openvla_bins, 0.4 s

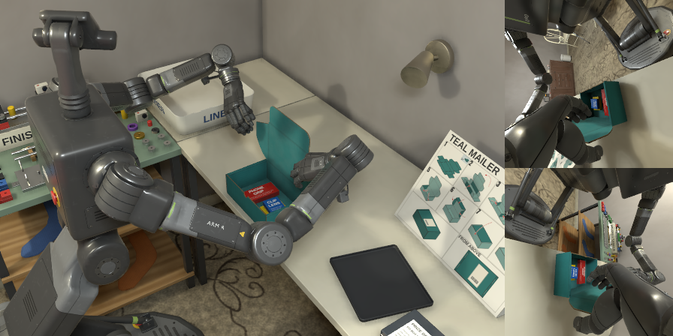R 171 44 1534, 17 37 91, -97 -8 22, 68, tips 15 5 124, 21 88 125, 4 88 126, -13 88 122, -27 88 110. L -14 -140 1779, 62 69 38, 32 -66 68, 58, tips 15 -10 124, 21 -84 125, 4 -84 125, -13 -84 122, -27 -86 110. Base. Camera 1894, -2 -80 -60

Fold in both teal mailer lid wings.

135 123 131 142 111 99 181 128 128 128 128 128 128 128 128 128 128 128 128 128 128 128 128 128 128 128 128 128 156 128 128 128 128 128 128 128 128 128 128 128 128 128 128 128 128 128 128
